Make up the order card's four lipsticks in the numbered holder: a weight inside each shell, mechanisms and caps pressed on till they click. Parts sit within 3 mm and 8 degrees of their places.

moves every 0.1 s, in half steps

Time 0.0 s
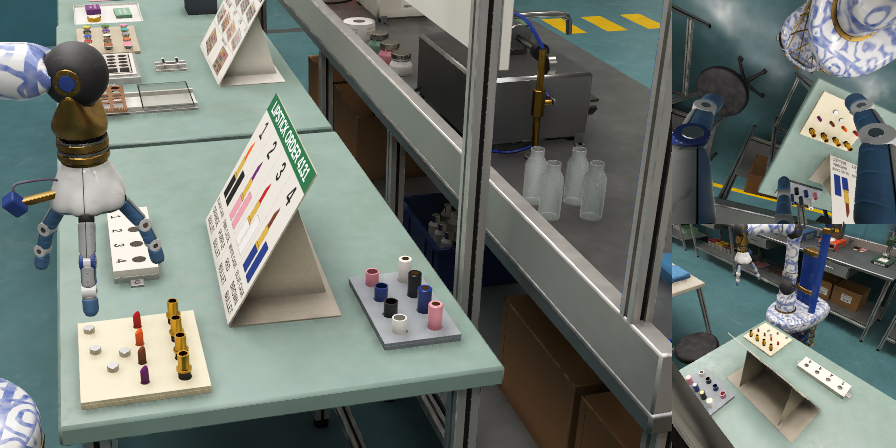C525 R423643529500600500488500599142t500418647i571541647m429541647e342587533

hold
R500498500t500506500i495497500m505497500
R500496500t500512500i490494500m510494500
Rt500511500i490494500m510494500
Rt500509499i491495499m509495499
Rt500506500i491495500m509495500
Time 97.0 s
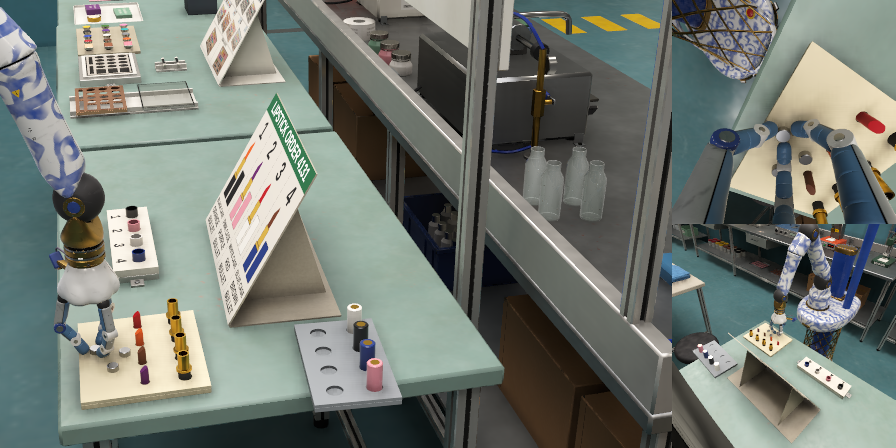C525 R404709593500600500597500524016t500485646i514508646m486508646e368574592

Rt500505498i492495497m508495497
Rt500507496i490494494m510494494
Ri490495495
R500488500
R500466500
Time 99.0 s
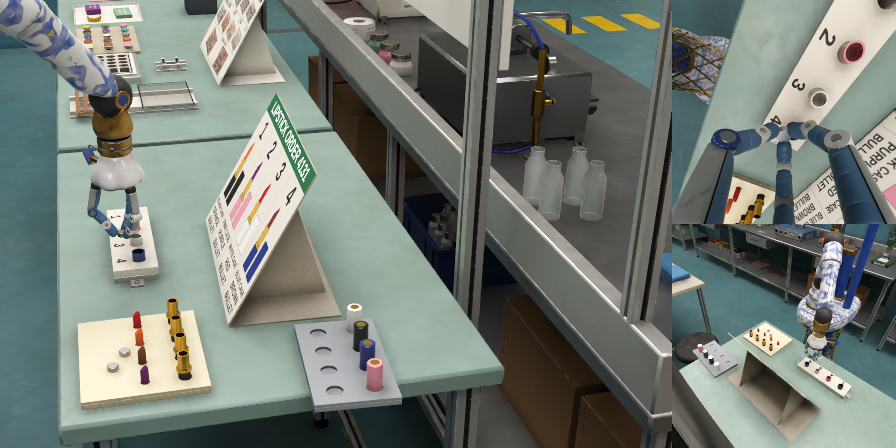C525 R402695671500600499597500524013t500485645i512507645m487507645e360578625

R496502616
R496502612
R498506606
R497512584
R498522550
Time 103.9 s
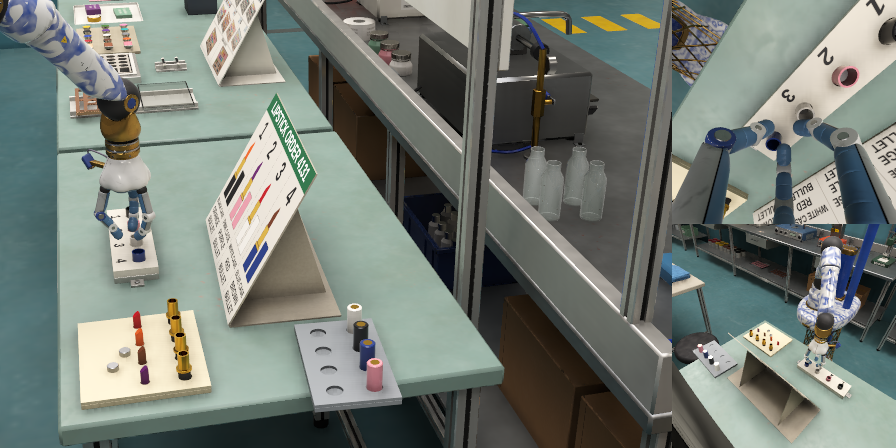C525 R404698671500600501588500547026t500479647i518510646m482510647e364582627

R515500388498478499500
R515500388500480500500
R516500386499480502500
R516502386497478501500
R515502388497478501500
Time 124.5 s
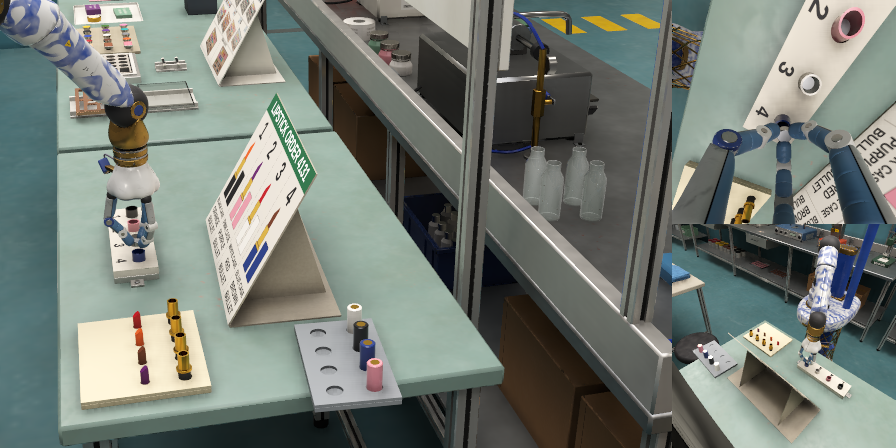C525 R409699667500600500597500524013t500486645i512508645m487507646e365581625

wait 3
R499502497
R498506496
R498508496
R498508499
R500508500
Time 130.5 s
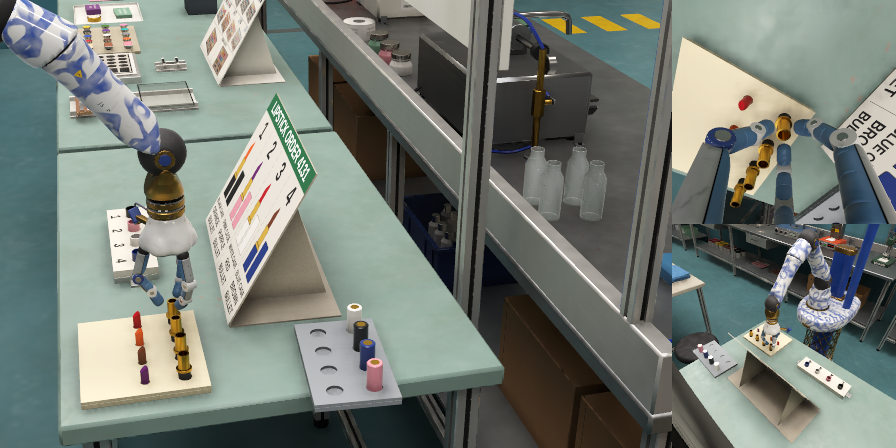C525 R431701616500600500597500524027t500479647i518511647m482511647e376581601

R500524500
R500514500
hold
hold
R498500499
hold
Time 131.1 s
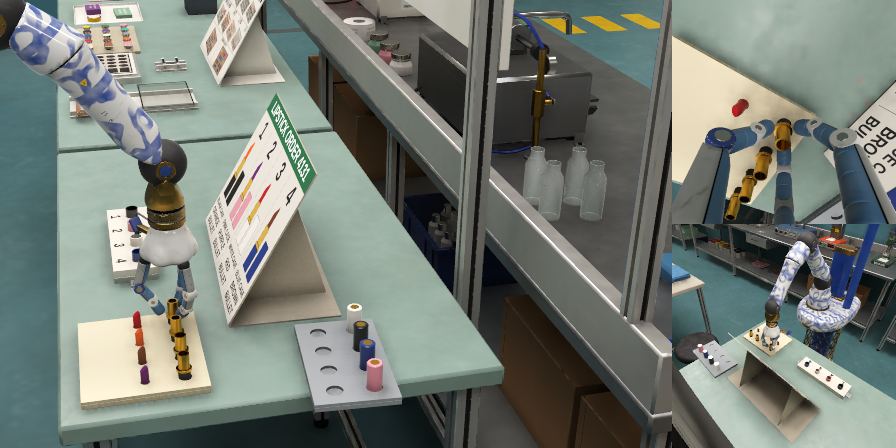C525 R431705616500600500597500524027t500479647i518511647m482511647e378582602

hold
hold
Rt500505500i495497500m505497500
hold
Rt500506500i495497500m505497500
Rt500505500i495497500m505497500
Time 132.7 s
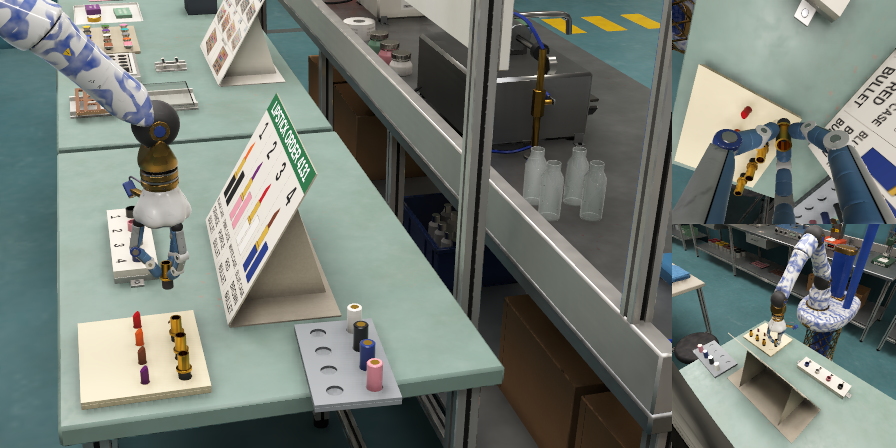C525 R428690626501600500597499524013t500485646i512507646m488507646e370576603

R464476604t500511495i487492493m513492492
R462486610i487491492m514492492
R461490609
R462492608
R462492608
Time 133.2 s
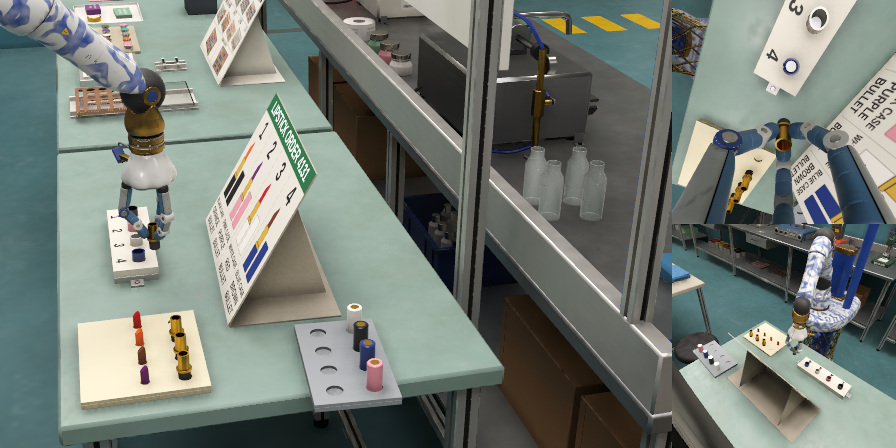C525 R418687654500600500597500524012t500485646i512507646m488506646e365576615

R461492609
R462492610
R461492609
R462492608
R461492609
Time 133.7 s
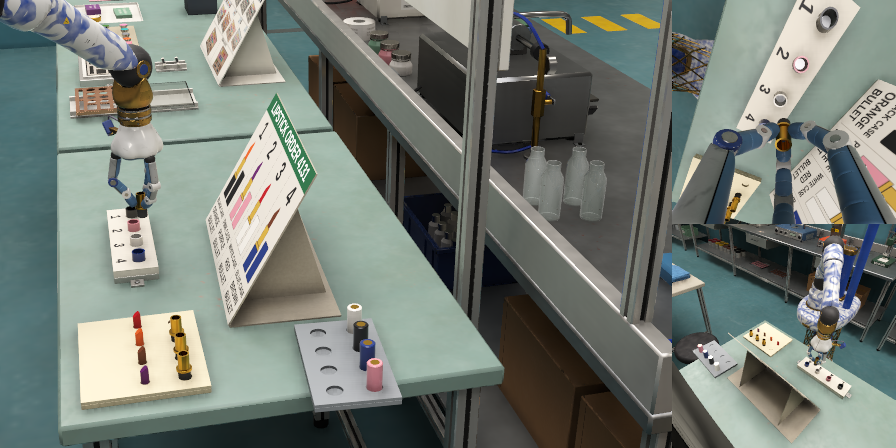C525 R408685683500600499597500524012t500485646i512507646m488506646e362581628

R462492610
R461492609
R464494604
R465498598
R473508577
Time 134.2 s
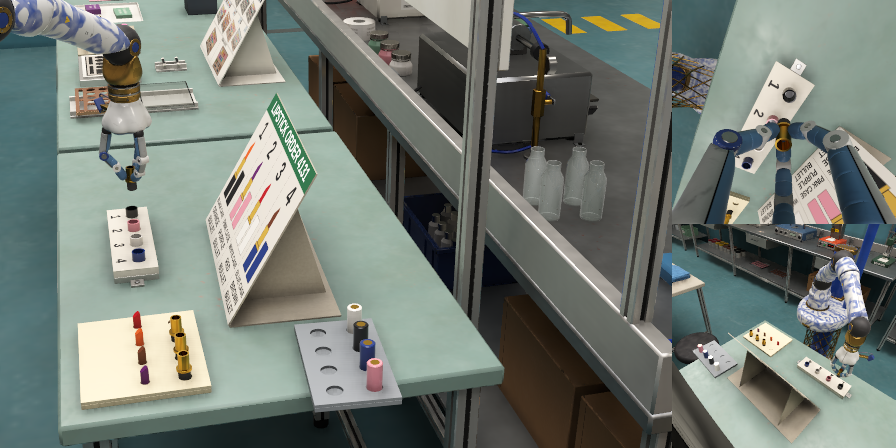C525 R398684710500600499597500524012t500485646i512507646m488506646e360592643

R484518546
R495518520
R499510506
hold
hold
hold
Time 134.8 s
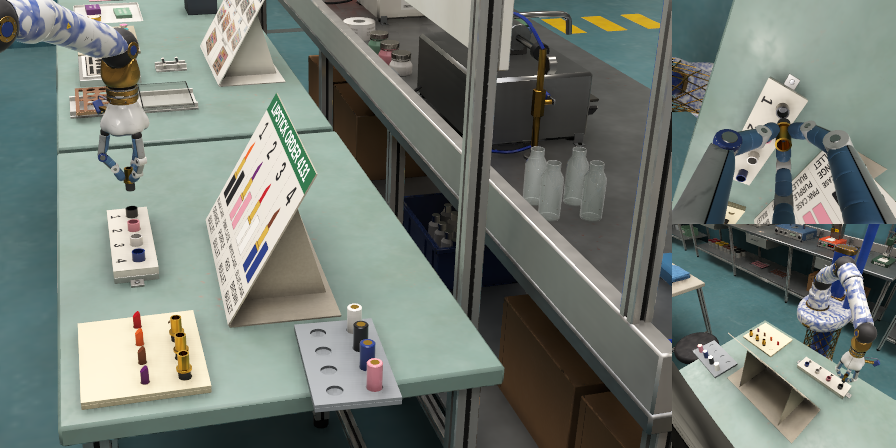C525 R397687714500600500597500524012t500485646i512507646m488506646e360597648

hold
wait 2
R499510497
R499522495
R500532496
R501536498
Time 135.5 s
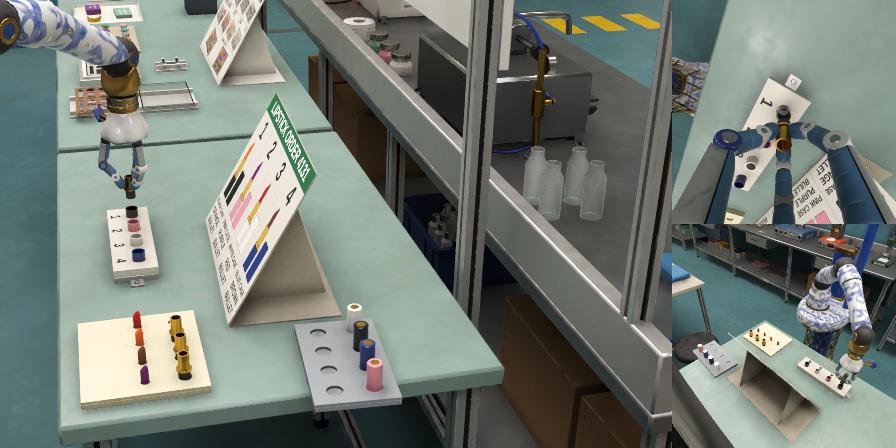C525 R397692714500600500597500524012t500485646i512507646m488506646e360597648

R500532500
R498524499
R498514499
hold
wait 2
R500502500t500512494i488491493m514493492
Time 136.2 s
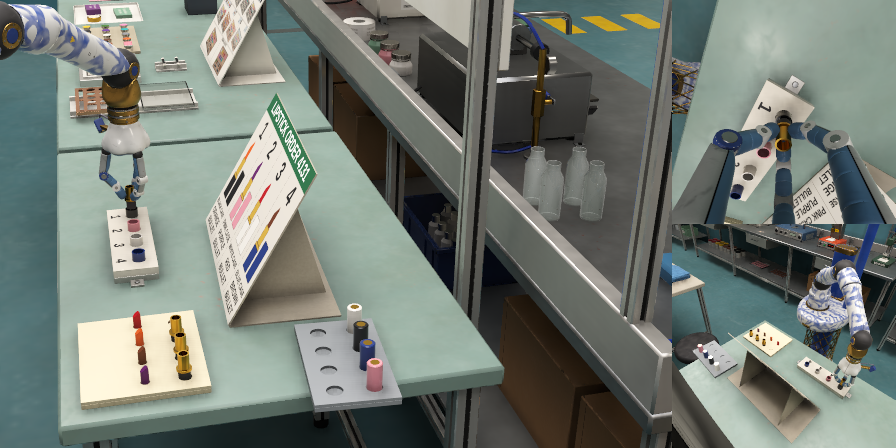C525 R397696714500600500597500524012t500485646i512507646m488506646e361600649

R500506500
R500510500
R501510498
R501510498
R500510500
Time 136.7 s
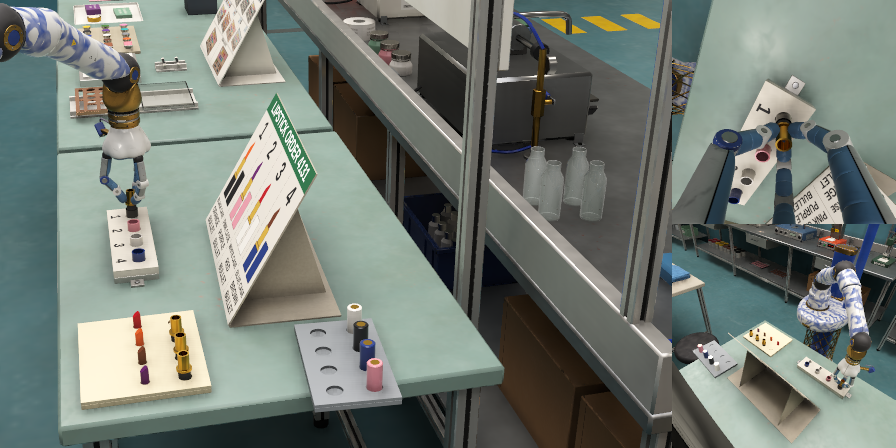C525 R397699714500600500597500524012t500486646i512507646m488507646e361601650

R500512500
R500512500
R500512500
R498510499
R498512499
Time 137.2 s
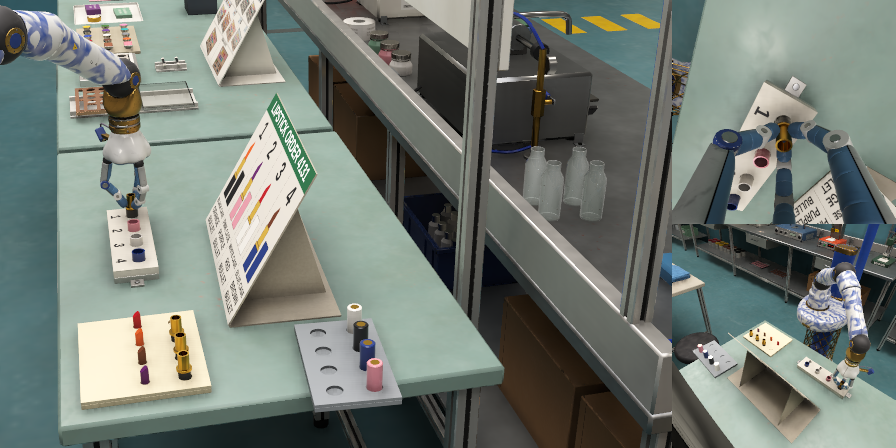C525 R397701714500600500597500524012t500486646i512507646m488507646e362602650

R500516500
R500520500
R498524499499500502500
R498526499t500510495i486492492m514492492
R502502501500500500500
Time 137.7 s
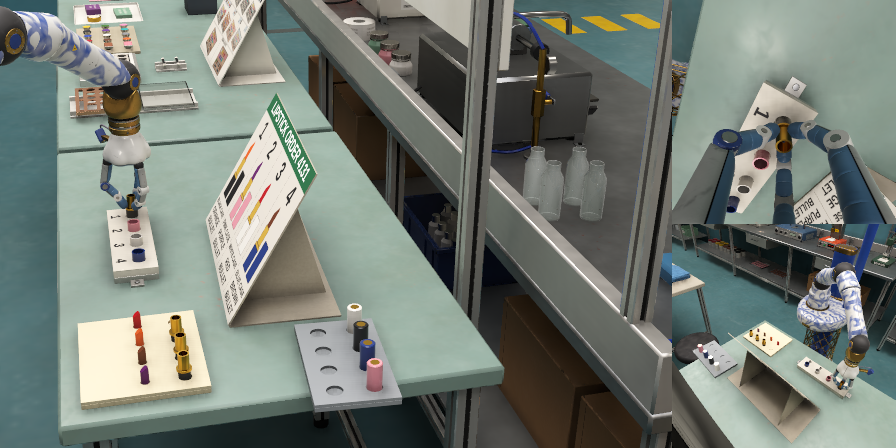C525 R397702714501600501597499524012t500486646i512506645m488507645e362602651

R500500500
hold
hold
R502504501499500502500
hold
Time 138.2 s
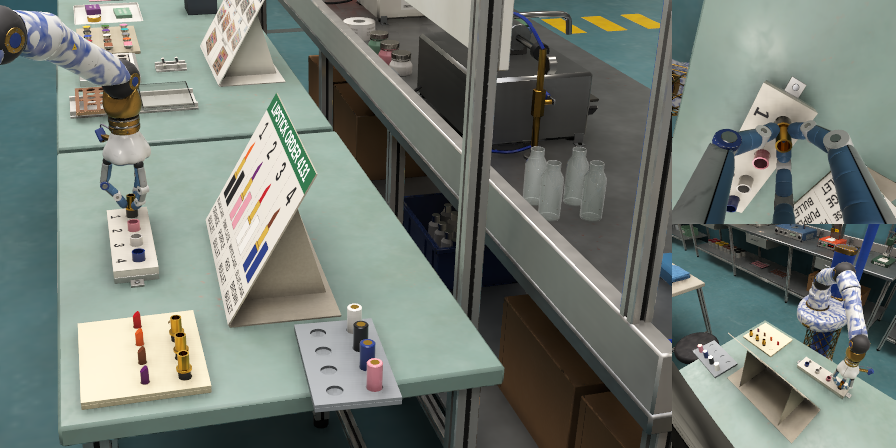C525 R397701714500600501597500524012t500486646i512507646m488507645e362602650

hold
R498502499t500509496i489493494m512494494
R498500499t500503499i496497498m505497498
Rt500499500i501500500m499500500
R501500498t500499500i501501500
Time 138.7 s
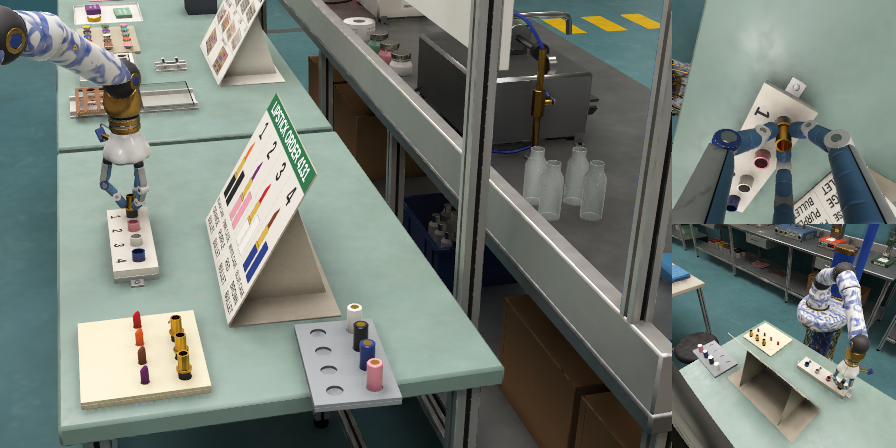C525 R397701714500600500597500524015t500484646i513507646m487507646e362602650

R500498500t500498500i501501500m498501500
R500494500t500498500i502501500
R500476500t500497500i503501500m497502500
R501458494
R510448467t500498500i503502500m497502500
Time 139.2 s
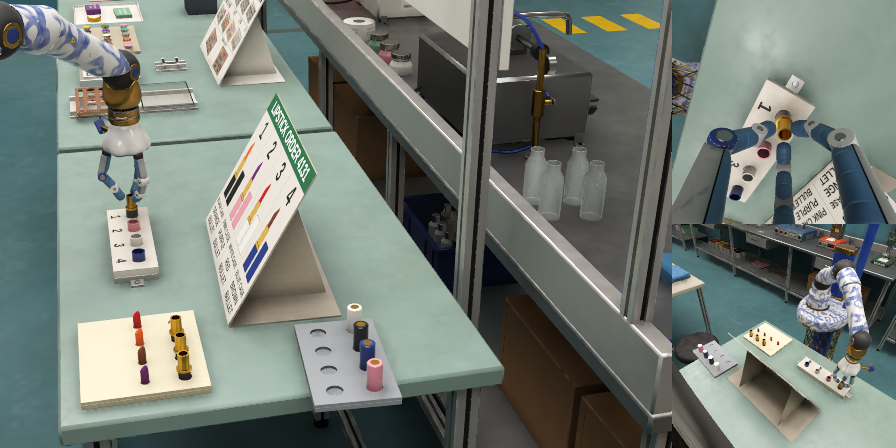C525 R397695713500600501597500524022t500481646i517509646m484509646e361599649

R522452436t500498500
R532468412
R535486398m499501501
R537498391
R538500390
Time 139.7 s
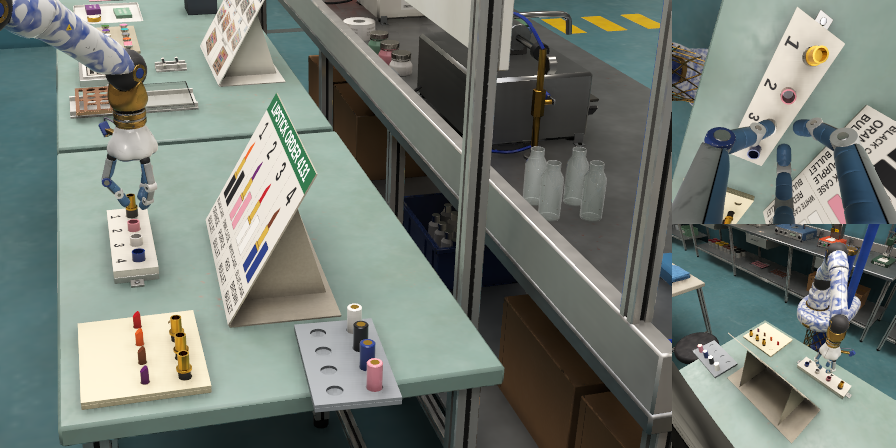C525 R405690688500600501597500524026t500479646i518510646m482511647e363586635

R538500390
R539502391
R539502391
R538502390
R537500391
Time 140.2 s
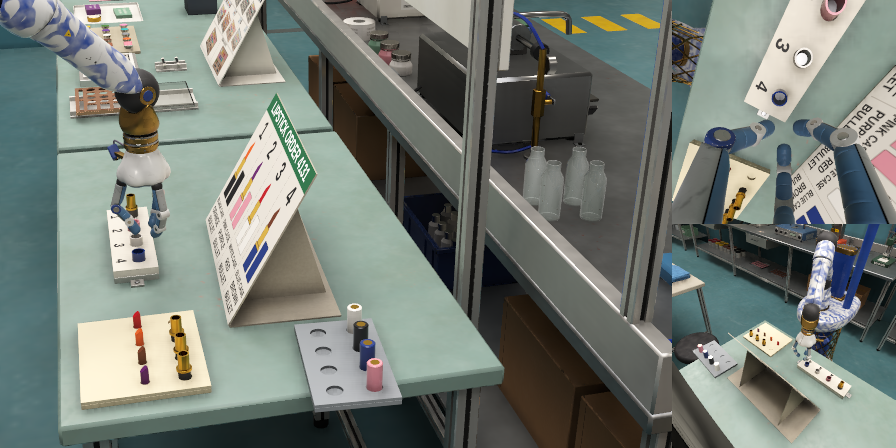C525 R415691659500600501597500524026t500479646i518510646m482511647e365579620

R537500391
R537502391
R537502391
R539502391
R539502391
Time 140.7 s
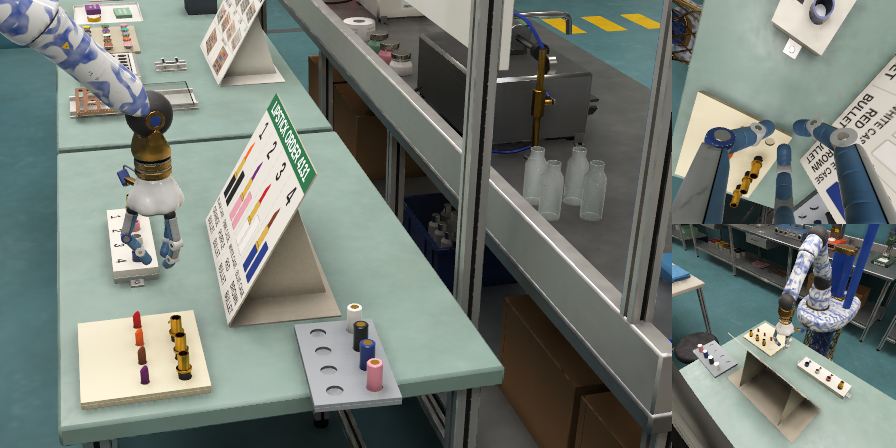C525 R425691631500600501597500524026t500479646i518510646m482511647e368576607

R538502390
R537502391
R535506398
R531510409
R522518439
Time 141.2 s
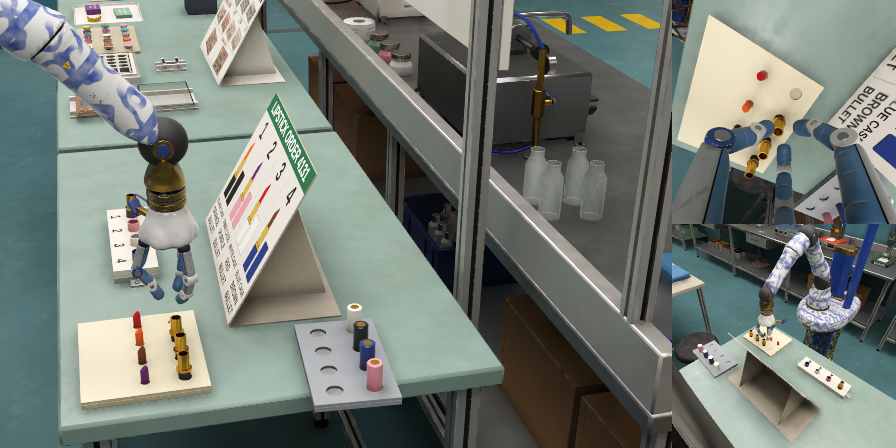C525 R434693605499600501597500524026t500479646i518510646m482511647e373577596

R511522469
R503516490
hold
hold
hold
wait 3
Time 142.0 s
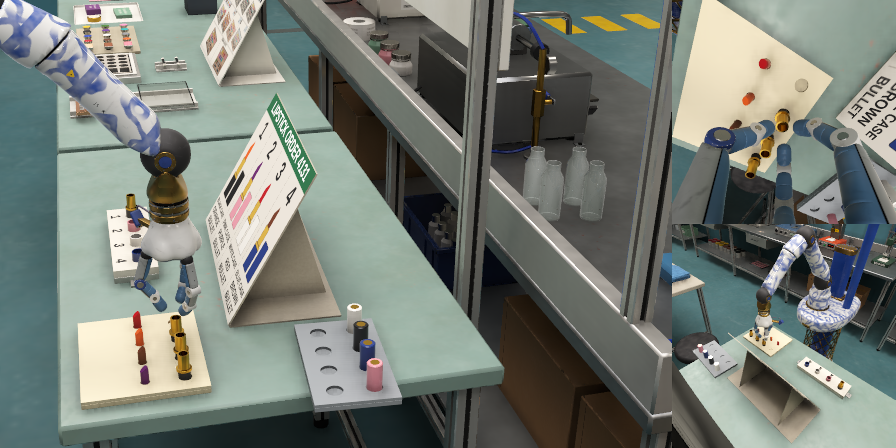C525 R434695603500600500597500524026t500479646i518510646m482511647e375578595

R498518499
R499536497
R499544497
R500540500
R500524500
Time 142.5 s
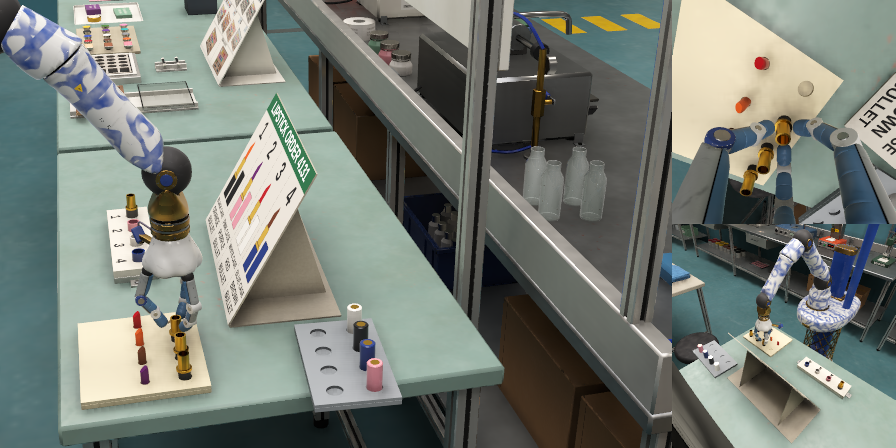C525 R434704602499600500597500524026t500479646i518510646m482511647e379582595

R500508500
hold
hold
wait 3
Rt500505501i496498501m505497500
Rt500510501i491495501
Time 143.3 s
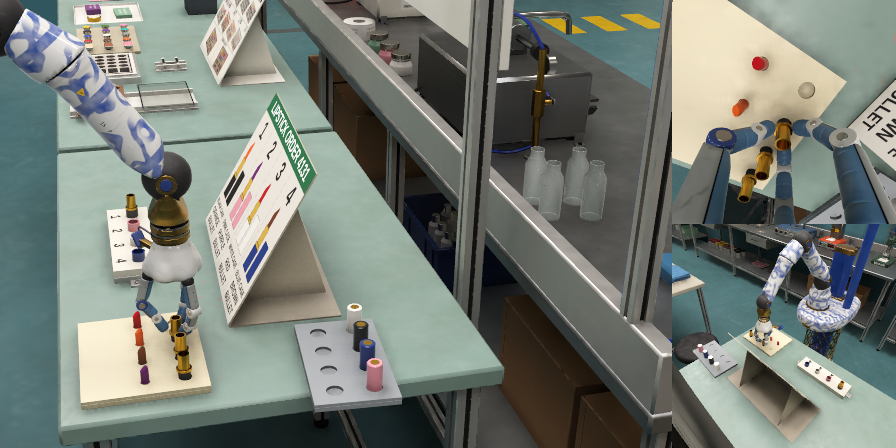C525 R434705602500600500597500524025t500480646i518510646m482510647e379583595

Rt500505500i494497500
Rt500506499i494497499m505497499
Rt500504498i496498498m505497498
Rt500509497i491495495m510494495
Rt500512494i485491491m515491491
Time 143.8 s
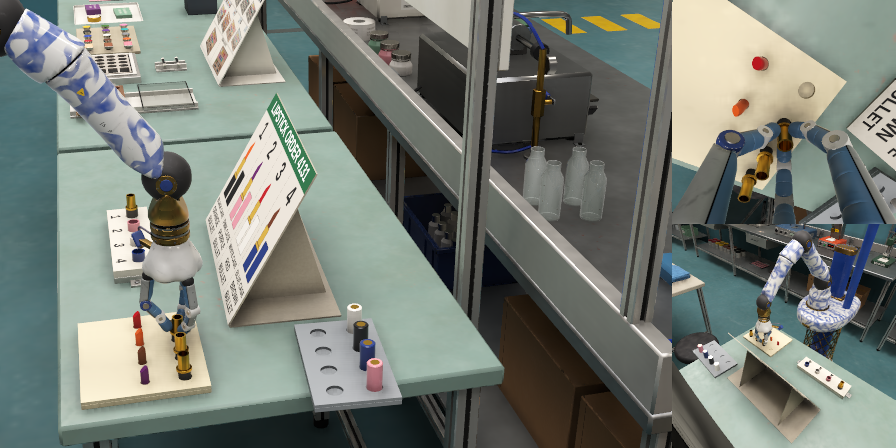C525 R434705602500600500597500524013t500487647i512507647m486508647e379583595

Rt500512493i484491490m516490490
R500488500
R500468500
R495446513t500511495m516491491
R486432536
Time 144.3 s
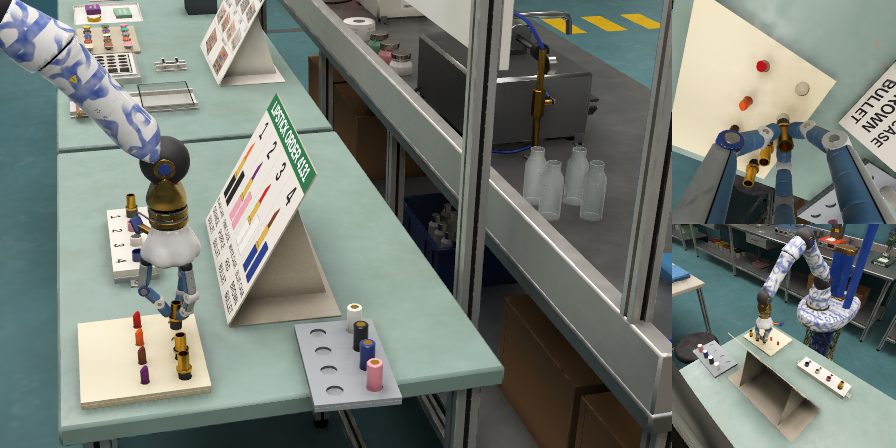C525 R434699603500600500597500524012t500488646i512506646m486508647e376580595

R477438566
R468456588
R465476602
R463486606
R462492608
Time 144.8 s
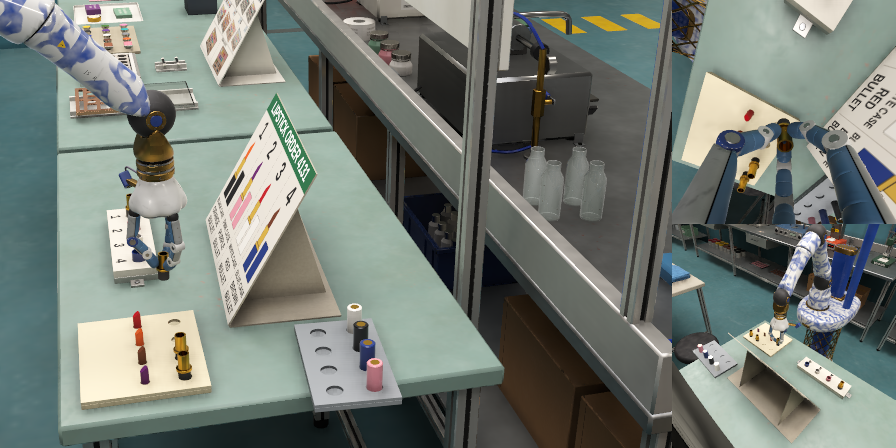C525 R425688628500600500597500524012t500488646i512506646m487508647e367574604

R460492606i484493491
R460492607
R463492606
R462492608
R462492608
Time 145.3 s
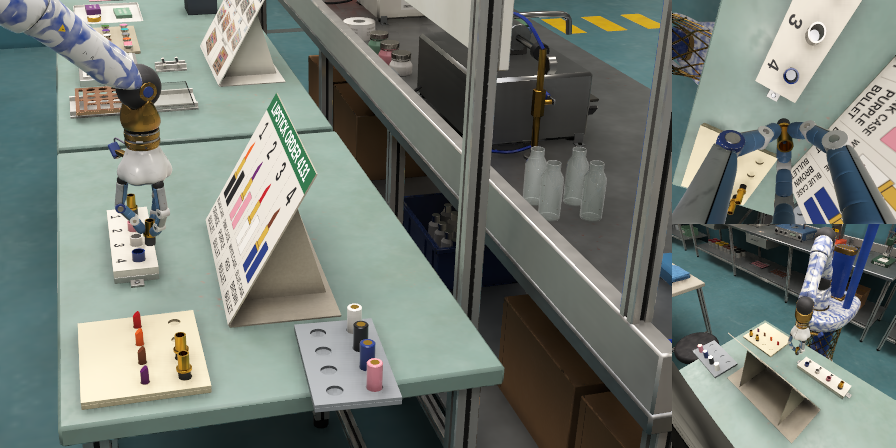C525 R416686654500600500597500524012t500488646i512506646m486508647e364576615

R462492608
R463492606
R463492606
R463492606
R462494603
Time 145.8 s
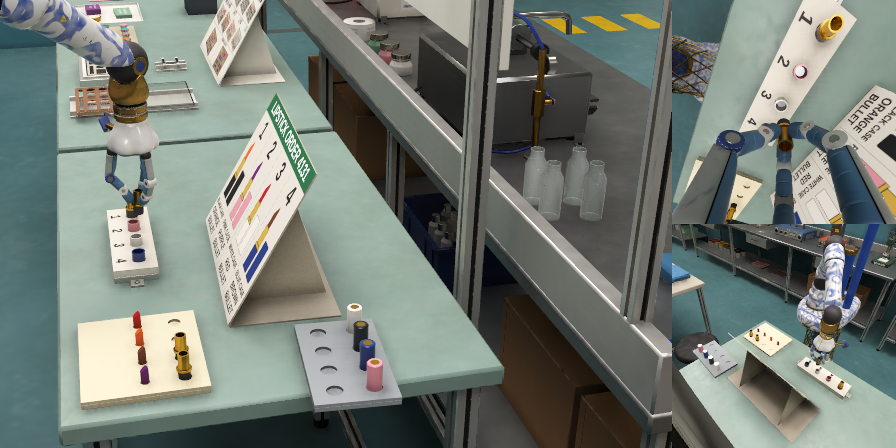C525 R406684685500600500597500524012t500488646i512506646m486508647e362581628

R465498598
R474506575
R485518545i484494492
R494518518
R498510503
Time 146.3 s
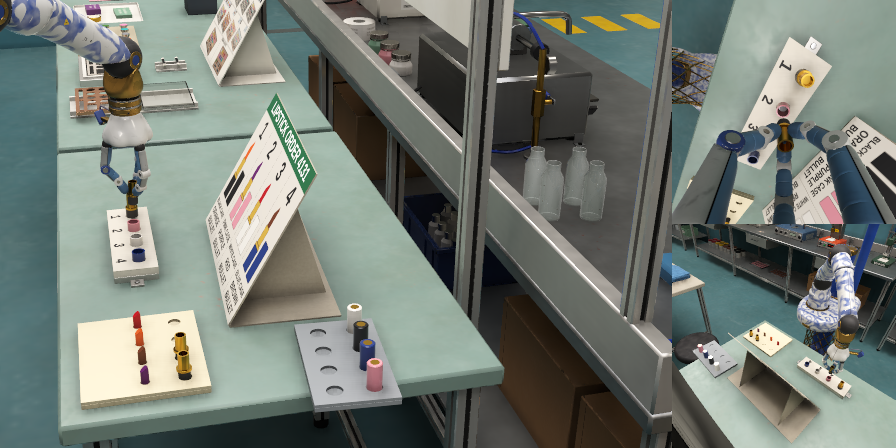C525 R401687698500600500597500524012t500488646i512507647m486508647e361588638

hold
hold
R500500500
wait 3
R498516499
R497534501
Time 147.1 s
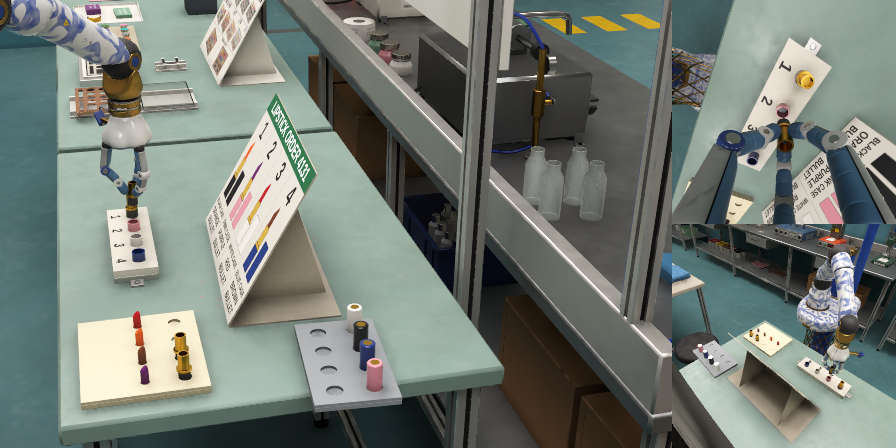C525 R401687698500600500597500524012t500488646i512507647m486508647e361588638

R497542501
R500540500
R501524498
hold
hold
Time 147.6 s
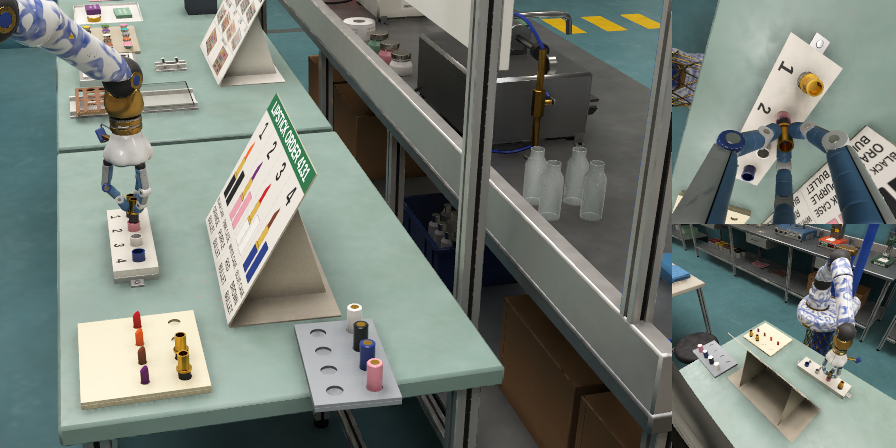C525 R401696698500600500597500524012t500488646i512507647m486508647e363591640

hold
Rt500510495i484494491m517491490
R500500500
R498504499
R498508499
R500510500
R500512500
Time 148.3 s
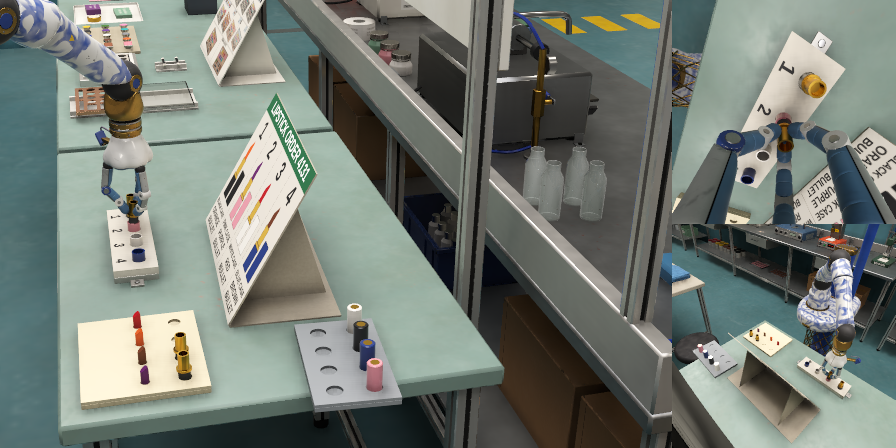C525 R401698698500600500597500524012t500488646i512507647m486508647e363591641

R500512500
R500510500
R500510500
R500510500
R500512500
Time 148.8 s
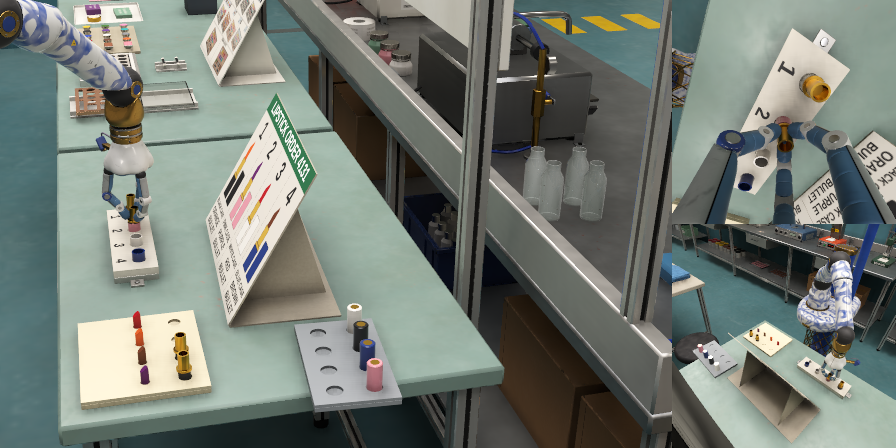C525 R401700699500600500597500524012t500488646i512507646m486508647e363593642

R500512500
R500514500
R500516500
R501520498
R501522498
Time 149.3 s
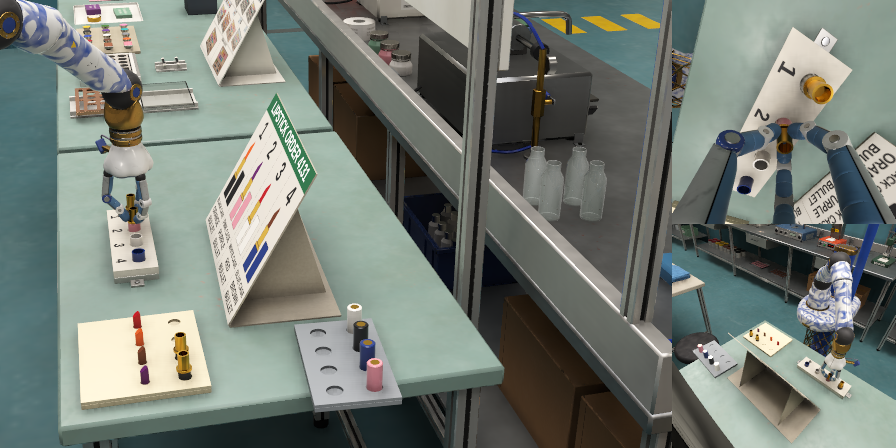C525 R401701698500600501597499524012t500488646i511507646m487508646e364593642

R500526500t500511495i485491492m515491492
R502502501
hold
hold
hold
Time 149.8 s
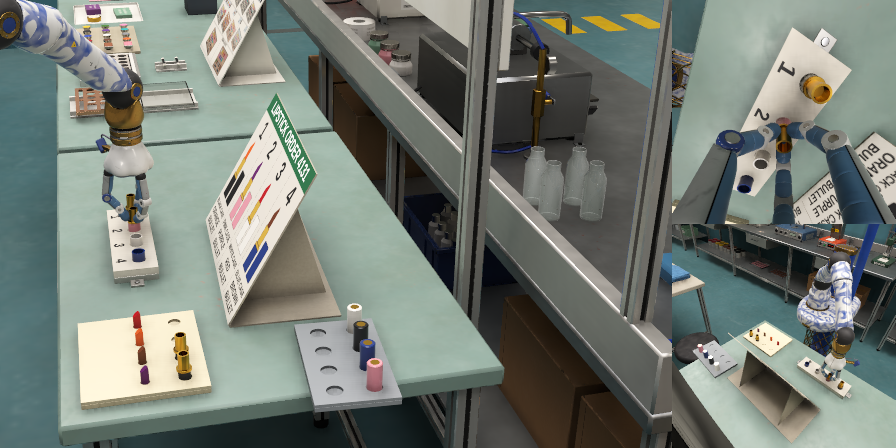C525 R401701699500600500597500524012t500487647i512506646m486507646e364593642

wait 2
R500502500t500509496i489495495m511494495
Rt500503499i497498499m503498499
R500500500t500499500i501500500m499500500
Rt500499500i501500500m499501500
R501500498t500498499i501501499m499501499
R501496498t500498500i502501500m498501500
R500476500t500493500i506504500m495503500
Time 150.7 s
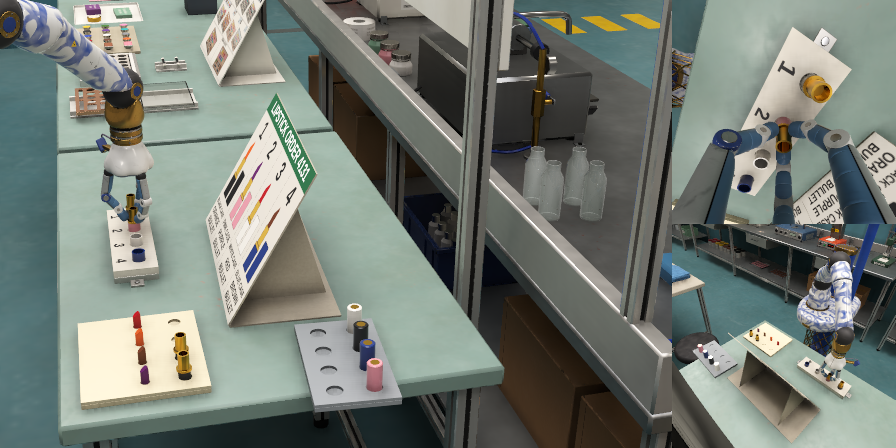C525 R401701698500600500597500524017t500484647i514507646m484509646e364593642

R500458496t500494500
R510452467i504503500m498502500
R522458436t500499500m501500500
R533472410i500501500
R537486399
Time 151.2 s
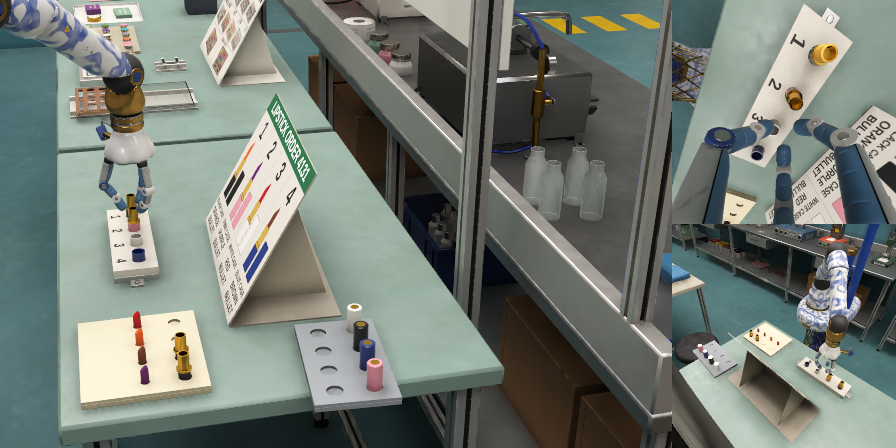C525 R403691690500600501597500524028t500478647i519510647m481511646e362584633

R537496394
R537500391
R537502391
R538500392
R537500394
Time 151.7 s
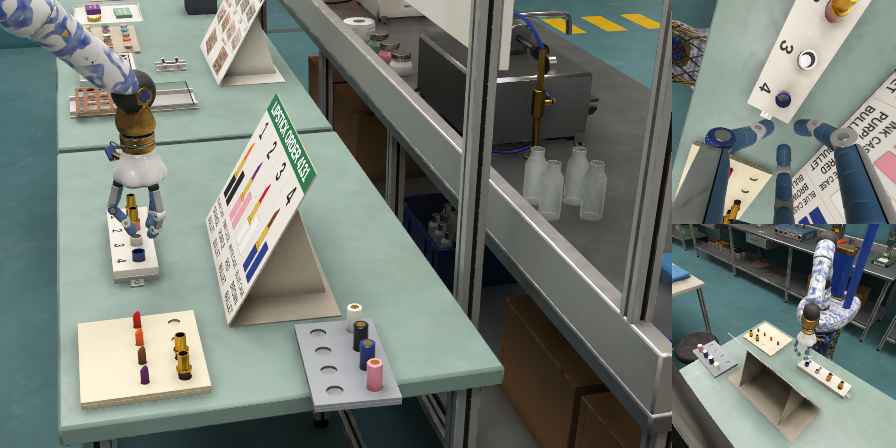C525 R414691659500600501597500524027t500479647i519511647m482510646e365578618

R537500394
R537500394
R537502394
R538502392
R538500392
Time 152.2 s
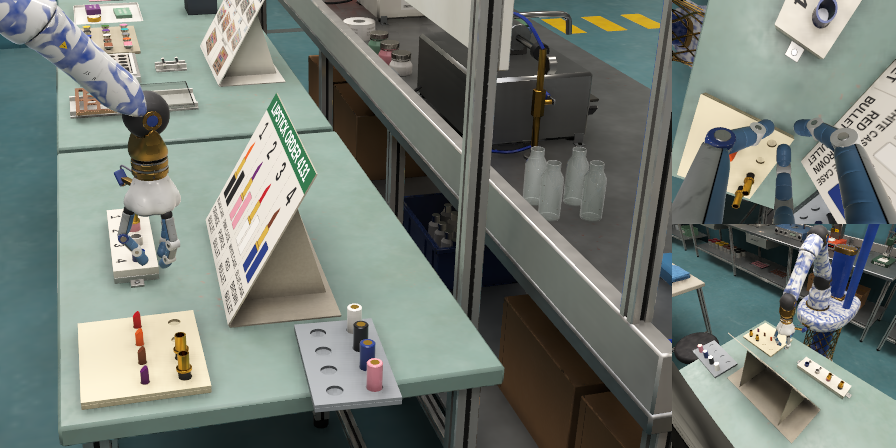C525 R424691631500600501597500524027t500479647i519511647m482510646e368575606

R538500392
R536500393
R537500394
R537502394
R534506399
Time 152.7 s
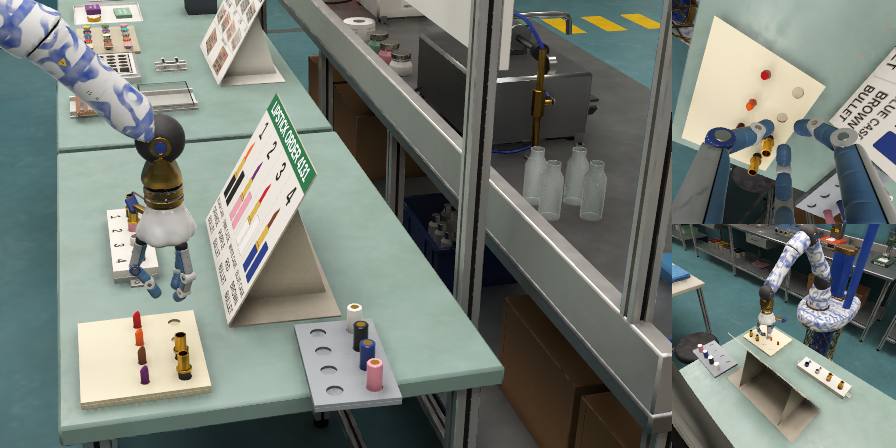C525 R433691603500600501597500524027t500479647i519511647m482510646e372576594

R532510412
R521516441
R510522471
R503516490
hold
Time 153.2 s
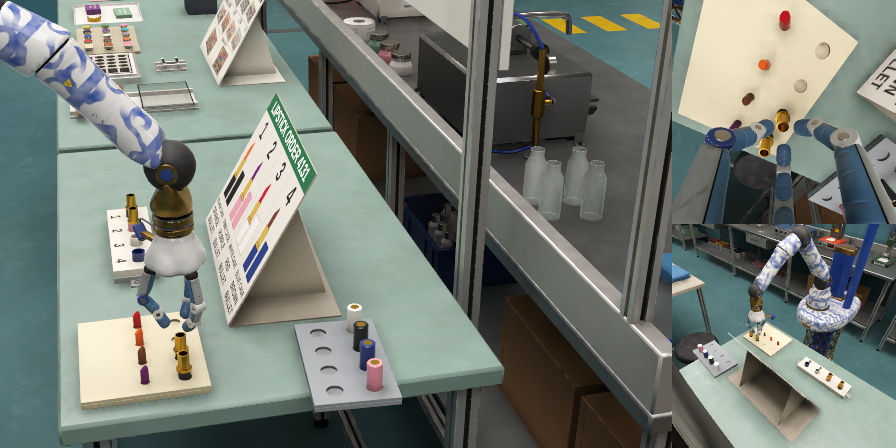C525 R438695590499600500597500524027t500479647i519511647m482510646e376580589

hold
hold
hold
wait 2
R500510500
R500522500
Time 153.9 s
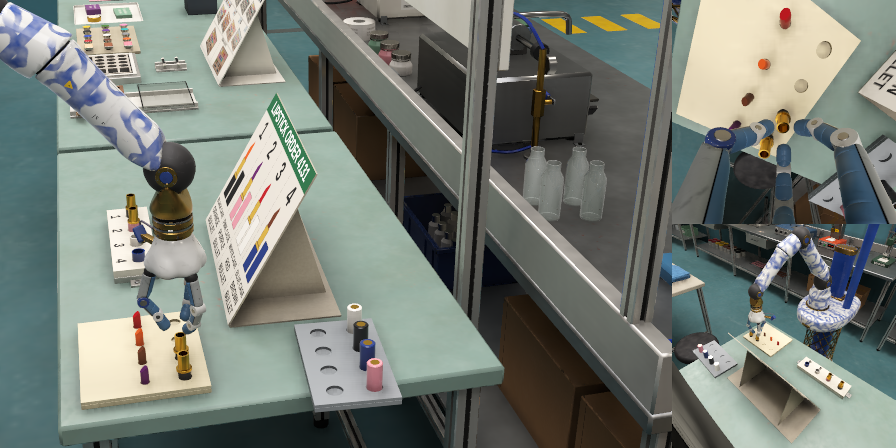C525 R438697589500600500597500524027t500479647i519511647m482510646e377580589

R501532498
R501534498
R498532499
R498524499
R497514501
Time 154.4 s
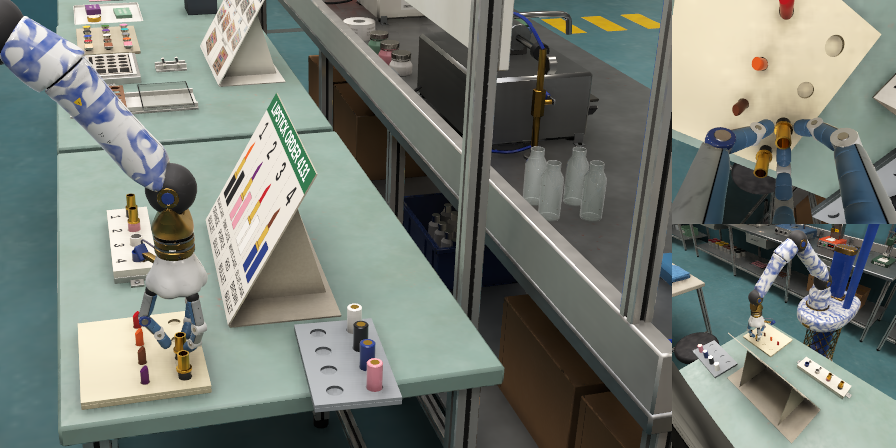C525 R438704589499600500597501524027t500479647i519511647m482510646e381584589

R500504500
hold
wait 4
Rt500506500i495497500m504498500
Rt500510500i491495500m509495500
Rt500504499i496497499m504498499
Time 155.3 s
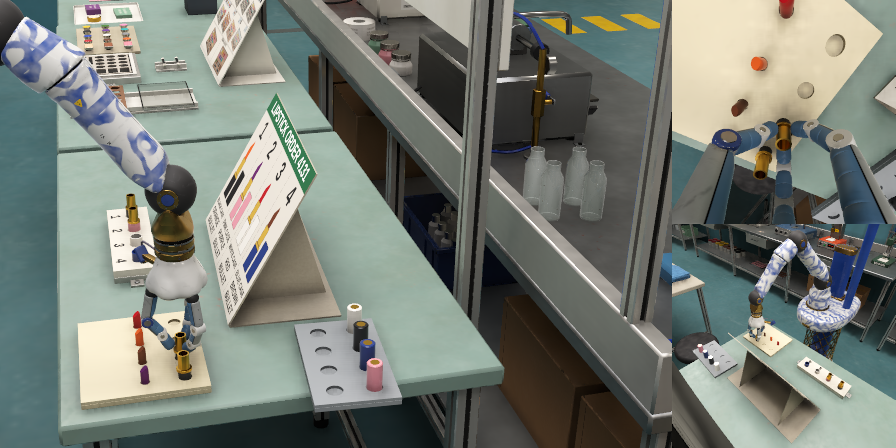C525 R438705589500600500597500524016t500485647i514508647m486508647e381584589

Rt500502500i499499500m501500500
Rt500504498i496498498m503498498
Rt500509497i490494496m509495496
Rt500511495i486492493m514492493
Rt500508496i489494494m511494494
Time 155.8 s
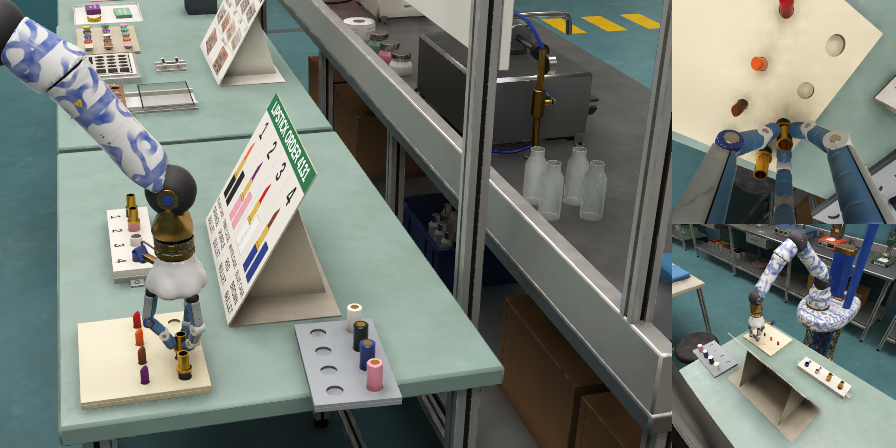C525 R438705589500600500597500524012t500487646i512507646m487507646e381584589

R500488500m510494495
R500468500
R495448513
R487434534
R478438561t500509496i489494494m511494494
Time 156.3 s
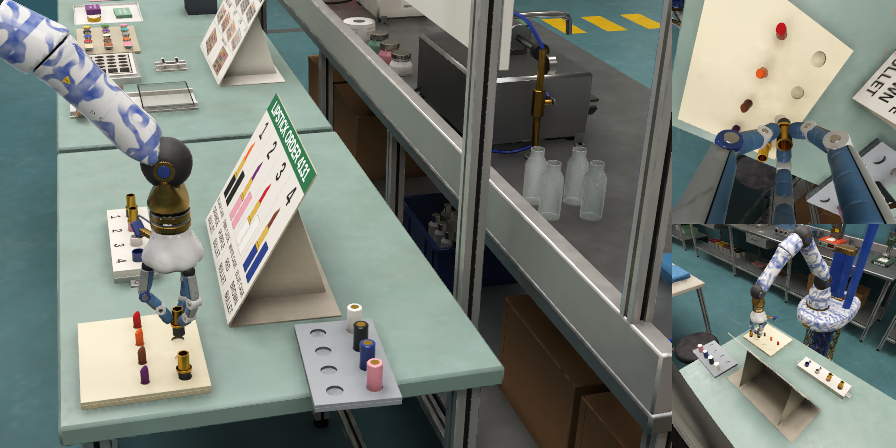C525 R436693594500600500597500524012t500487646i512507646m487507646e375579590

R471456585t500510495i488493493m513493493
R464474600t500511495i486492492m514492492
R464486604m515492492
R461490605
R461492605
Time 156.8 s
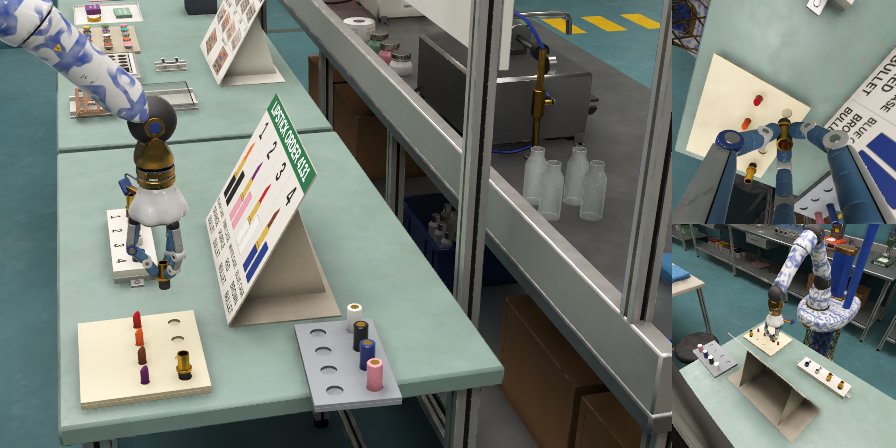C525 R427688620500600500597500524012t500487646i512507646m488507646e367574600

R463492606
R463492606
R462492603
R462492603
R461492605
